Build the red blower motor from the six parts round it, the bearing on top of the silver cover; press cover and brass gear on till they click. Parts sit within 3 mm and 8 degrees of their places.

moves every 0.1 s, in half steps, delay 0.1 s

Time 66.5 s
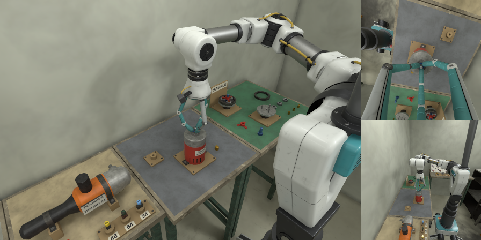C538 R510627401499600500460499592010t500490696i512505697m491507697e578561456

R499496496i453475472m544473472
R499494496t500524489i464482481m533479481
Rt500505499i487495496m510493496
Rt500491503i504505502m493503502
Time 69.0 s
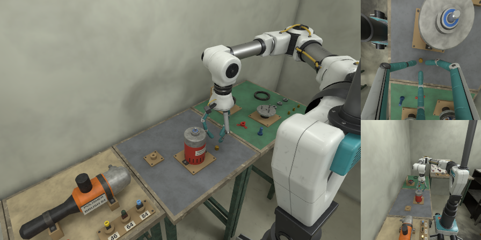C538 R532649413500600500468500595030t500479700i519510699m481510700e606573462

hold
hold
hold
R499516498
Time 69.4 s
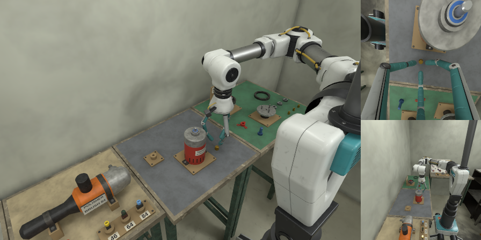C538 R532650413500600500469500595030t500479700i519510699m481510700e606574462

R499532498
R499548498
R499552496
R500546496
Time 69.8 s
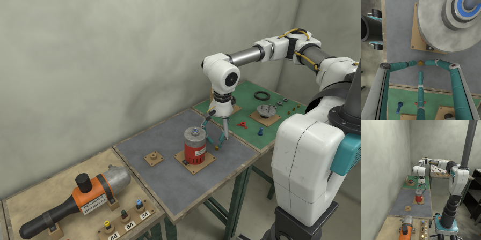C538 R532656413500600500469500595030t500479700i519510699m481510700e606577462

R500536496
hold
R499510498
hold
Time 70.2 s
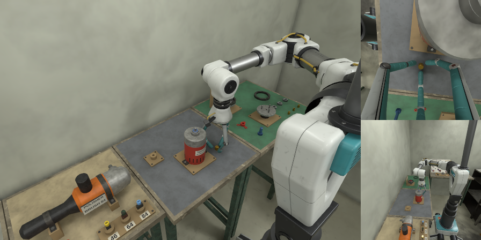C538 R532661413500600500469500595030t500479700i519510699m481510700e606579462

R499500498t500503500i498499500m503498500
Rt500505500i493496500m505497500
Rt500505500i496498500m505497500
Rt500505500i496498500m505497500
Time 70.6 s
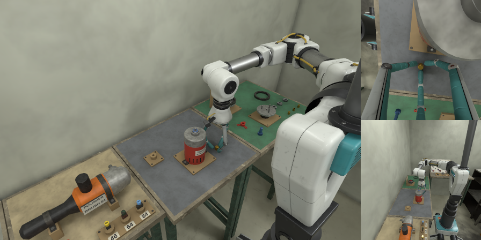C538 R532661413500600500469500595019t500484700i514508699m486508700e606580462

Rt500502499m503499499
Rt500506498i492496498m508496497
Rt500511496i486492495m514492494
Rt500510497m513493495
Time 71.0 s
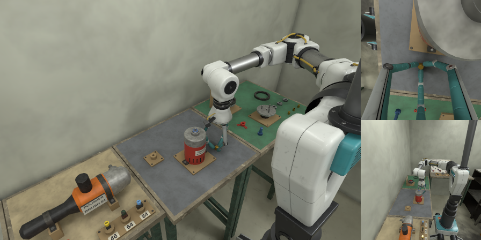C538 R532661413500600500469500595013t500487699i511506699m489506699e606580462

Rt500510496i486492494m514492494
Rt500510497
Ri486492494
Rt500509497
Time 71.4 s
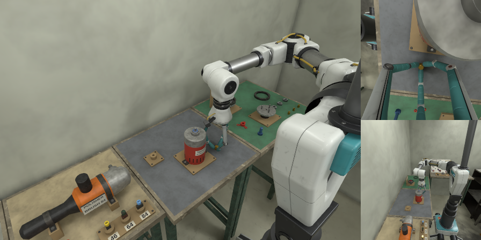C538 R532661413500600500469500595012t500488698i511506699m489506699e606580462

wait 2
R499492498
R499482498
R499464498
R499446496
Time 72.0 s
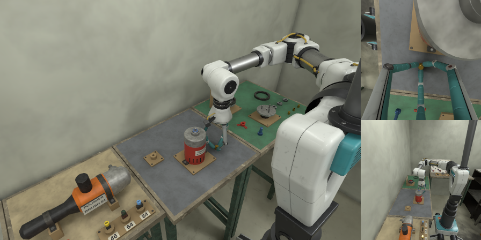C538 R532660413500600500469500595012t500488698i511506699m489506699e606579462

R495418493
R493396492e493444498
R482378487
R474372482
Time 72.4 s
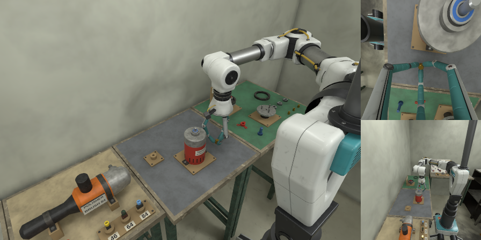C538 R531648413499600500469500595012t500488698i511506699m489506699e605571462

R459372475
R448378468
R434388461
R423402454
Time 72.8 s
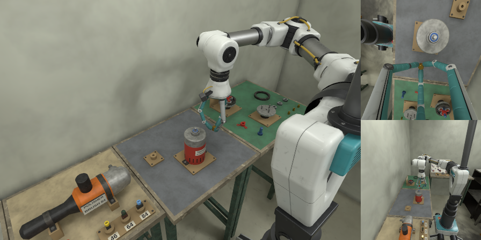C538 R525629410500600500469500595012t500488698i511506699m489506699e596562460

R418424452i485493494e411450473
R419448454
R437480462
R458504473
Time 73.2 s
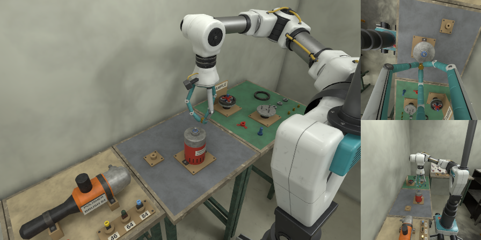C538 R513618403500600500469500595012t500488698i511507699m489506699e581555456

R479512484
hold
hold
hold
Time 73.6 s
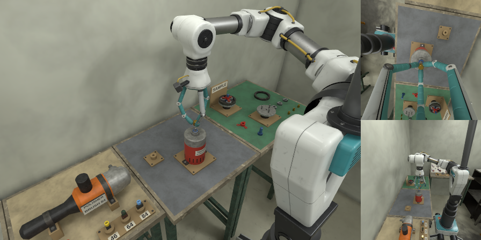C538 R509619401500600500469500595012t500488698i511507699m489506699e579555455

R499500498m515493494
hold
hold
hold
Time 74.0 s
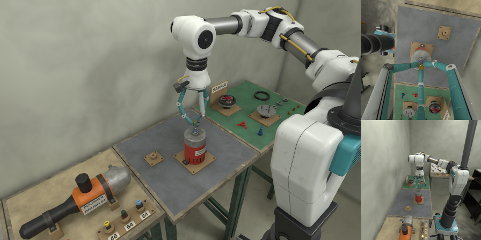C538 R509619401500600500469500595012t500488698i511507699m489506699e579555455

R499504496
R499510496
R500516496
R500518496
R501518497
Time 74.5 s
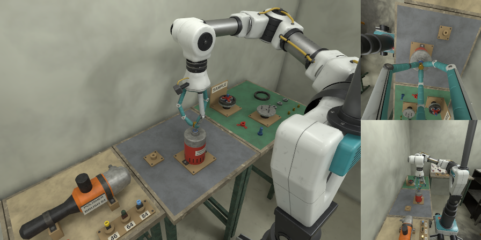C538 R509621401500600500469500595012t500488698i511507699m489506699e578557455

R499518498
hold
hold
hold
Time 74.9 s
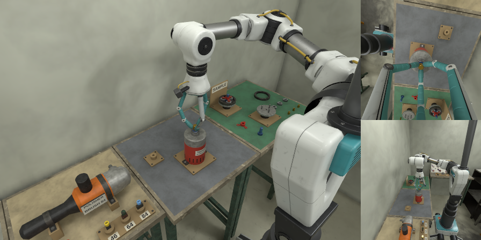C538 R509624401500600500469500595012t500488698i511507699m489506699e579558456

hold
R499502496t500511496i482490492m518491493
R499504496t500509497i486492494m514493495
Rt500503499i495497498m505498498
Rt500499500i501500500m499500500
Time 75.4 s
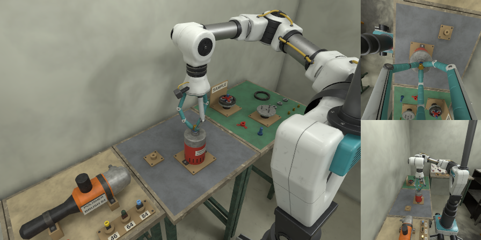C538 R509624401500600500469500595012t500488698i511506699m489506699e578558456

Rt500498500i501501500m499501500
Rt500498500i502501500m499501500
R501500497t500498500i502501500m499501500
hold
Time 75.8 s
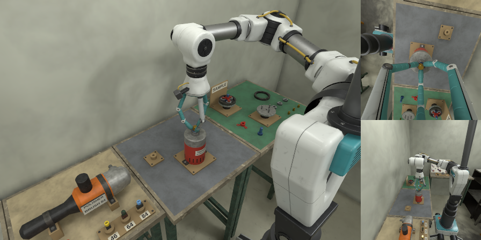C538 R509625401500600500469500595017t500486698i513508699m487508699e578558456

hold
R499496498t500499500i502501500m498501500
R499488496t500498501
R499480496t500500501i498499500m502498500
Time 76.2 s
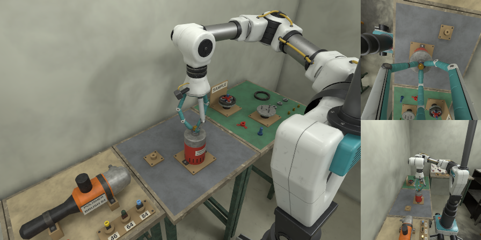C538 R509624401500600500469500595022t500484699i515509699m485509699e578558456

R499472496t500503501i496498500m504498500
R501472497t500504500m504498500
R499478498t500501500i500499500m501500500
Rt500506498i493496497m508495497
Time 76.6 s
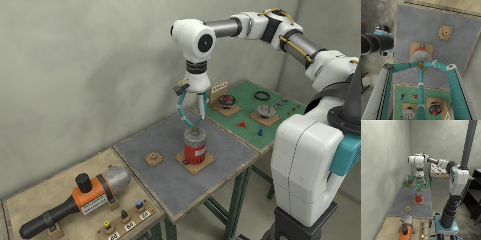C538 R509621401500600500469500595014t500487699i512507699m489507699e579557455

Rt500502500i499499500m501499500
Rt500503499i496498499m504497499
Rt500508497i490494496m510494496
Rt500503501i499499501m502499501
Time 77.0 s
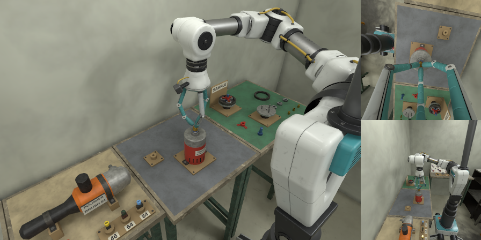C538 R509620401500600500469500595000t500492698i506503697m495502697e579556455

Ri501500502m500500502
Rt500501502i500500502m501500502
Rt500505500i497499501m503498501
Ri496498501m503498500
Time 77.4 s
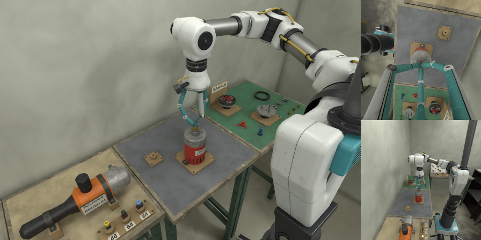C538 R509620401500600500469500595000t500494700i506504700m495503701e579556455

R501504497t500503499i498499499m503498499
R501510497t500507498i493496497m508495497
R501518497
R499524496m508495497
R499528496t500509497i490494496m511493496
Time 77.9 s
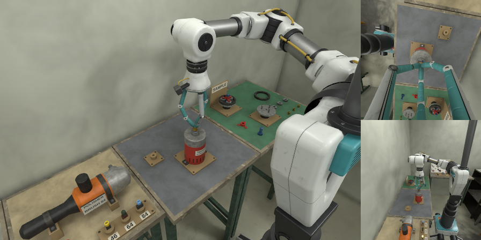C538 R509621401500600500469500595000t500495700i506503700m496503700e579557455

R499538496m511493496
R497544499
R497550499
R497550499t500508497
